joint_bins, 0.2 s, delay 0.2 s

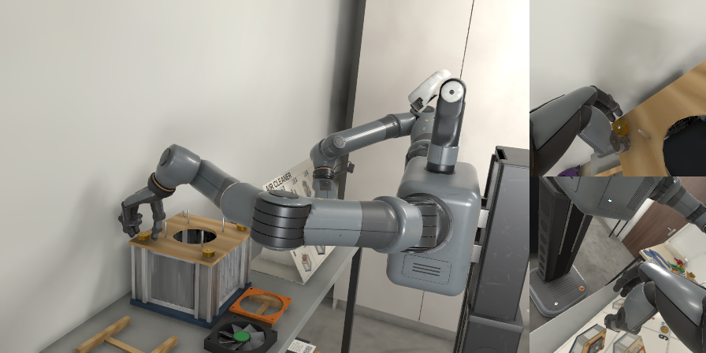R joints 89 107 -86 142 138 -62 -71, 336 -195 135, 0 0 -100, -34 94 0, 44, tips 17 16 123, 26 77 124, 6 77 124, -13 40 66. L joints 82 68 -76 96 70 -61 52, 700 216 196, 0 0 -100, -100 2 0, 40, tips 17 -18 123, 26 -74 124, 6 -74 124, -13 -40 65. Torso joints 629. Base. Camera 61 1182 697, 32 -90 -29, -94 -35 6

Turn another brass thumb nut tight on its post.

128 128 128 129 127 129 129 119 128 128 128 128 128 128 128 128 128 128 128 128 132 125 124 126 128 118 148 105 128 128 128 128 128 128 128 128 128 128 128 128 129 128 128 128
